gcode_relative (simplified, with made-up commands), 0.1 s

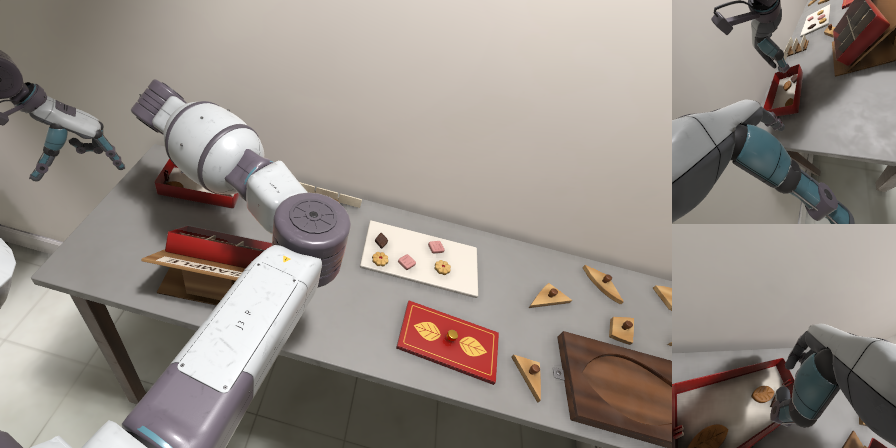R 798 251 80, 3 -1 -100, 93 -37 3, 20, tips 24 29 133, 25 86 135, 9 54 93. L 606 489 80, -5 3 -100, -82 57 6, 106, tips 69 40 133, 33 -130 154, 8 -44 91. Base. Camera 192 -356 802, 64 27 -72, 52 -84 14

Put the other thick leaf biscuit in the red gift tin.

T1 G91 G1 X6.3 Y-10.6 Z-0.5 A-0.1 B0.2 C0.4 S20.9
T2 G91 G1 X0.0 Y0.0 Z0.0 A0.0 B0.0 C0.0 S106.0
